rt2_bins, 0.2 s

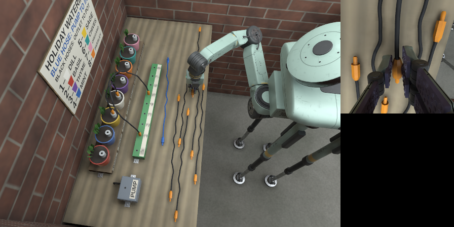R 577 -85 57, 1 -6 -100, -99 -13 0, 14. Base. Camera 601 621 1131, 6 -45 -89, -99 -13 0

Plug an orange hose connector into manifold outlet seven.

0 135 126 138 104 125 143 255 128 128 128
